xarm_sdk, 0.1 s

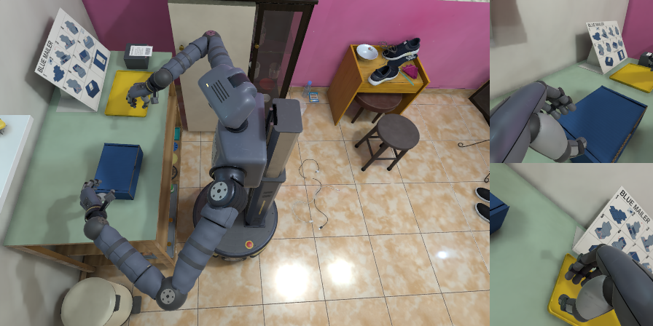R 478 -283 127, 16 -3 -99, 99 -2 16, 24, tips 15 28 124, 21 66 125, 4 67 125, -13 68 122, -27 71 109. L 529 134 151, -16 -65 -74, -86 46 -22, 45, tips 15 -19 124, 21 -78 125, 4 -80 125, -12 -79 121, -27 -81 109. Base. Camera 88 562 1184, -8 -47 -88, -100 1 8
right.set_servo_cartesian([478.5, -283.3, 126.7, 170.5, 1.5, 88.8])
right.set_gripper_position(212)
right.move_thumb(15.3, 27.7, 123.7)
right.move_index(20.5, 66.0, 124.7)
right.move_middle(4.1, 67.4, 125.3)
right.move_ring(-12.6, 68.2, 121.7)
right.move_little(-27.3, 70.5, 109.4)
left.set_servo_cartesian([528.7, 133.9, 151.1, -163.2, -39.3, -129.0])
left.set_gripper_position(400)
left.move_thumb(15.1, -18.7, 124.2)
left.move_index(20.9, -77.5, 125.3)
left.move_middle(4.1, -80.2, 125.3)
left.move_ring(-12.3, -79.1, 121.4)
left.move_little(-27.1, -81.1, 109.0)
base.move(0.0, 0.0, 0.0)

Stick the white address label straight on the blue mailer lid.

right.set_servo_cartesian([478.5, -338.0, 124.8, 166.4, 2.7, 88.1])
right.set_gripper_position(232)
right.move_thumb(15.4, 26.1, 124.0)
right.move_index(20.5, 67.5, 125.0)
right.move_middle(4.1, 68.4, 125.3)
right.move_ring(-12.6, 68.8, 121.7)
right.move_little(-27.3, 70.3, 109.4)
left.set_servo_cartesian([533.7, 127.2, 152.0, -163.0, -33.2, -136.1])
left.set_gripper_position(404)
left.move_thumb(15.1, -16.4, 124.2)
left.move_index(20.9, -76.8, 125.3)
left.move_middle(4.1, -77.0, 125.2)
left.move_ring(-12.3, -77.1, 121.4)
left.move_little(-27.2, -79.2, 109.0)
